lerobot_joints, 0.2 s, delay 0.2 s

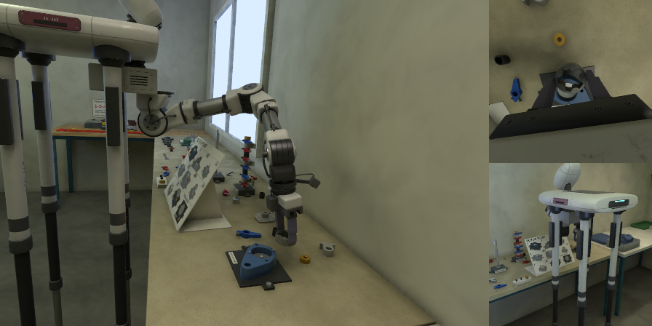R joints 17 109 113 93 -99 -70 -107, 559 -472 108, 18 0 -98, 1 -100 1, 58. Torso joints 667. Base. Camera 188 -1115 456, 34 92 -22, 94 -33 7
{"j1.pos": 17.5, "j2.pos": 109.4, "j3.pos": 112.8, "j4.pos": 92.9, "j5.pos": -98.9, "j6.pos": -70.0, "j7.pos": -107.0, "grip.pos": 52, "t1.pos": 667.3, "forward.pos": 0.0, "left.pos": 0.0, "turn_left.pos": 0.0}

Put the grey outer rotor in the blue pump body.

{"j1.pos": 16.0, "j2.pos": 107.3, "j3.pos": 110.7, "j4.pos": 102.8, "j5.pos": -94.2, "j6.pos": -71.7, "j7.pos": -121.2, "grip.pos": 43, "t1.pos": 667.3, "forward.pos": -0.1, "left.pos": 0.0, "turn_left.pos": 0.0}
